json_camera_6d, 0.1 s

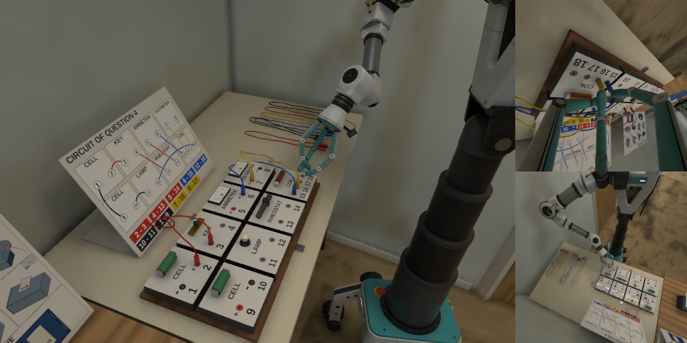R 124 -8 1029, -54 84 7, -13 0 -99, 20, tips 0 1 197, 23 13 196, 18 -10 178. Base. Camera 711, 0 -80 -60
{"arm": {"position": [0.124, -0.008, 1.029], "rotation": [0.833, 0.542, -0.110, -0.131, 0.000, -0.991], "gripper": 0.020, "thumb": [0.000, 0.001, 0.197], "index": [0.023, 0.013, 0.196], "middle": [0.018, -0.010, 0.178]}, "base": [0.000, 0.000, 0.000]}

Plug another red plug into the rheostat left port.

{"arm": {"position": [0.123, -0.063, 1.018], "rotation": [0.846, 0.491, -0.209, -0.252, 0.024, -0.967], "gripper": 0.020, "thumb": [0.000, -0.002, 0.197], "index": [0.023, 0.013, 0.199], "middle": [0.018, -0.010, 0.178]}, "base": [0.000, 0.000, 0.000]}
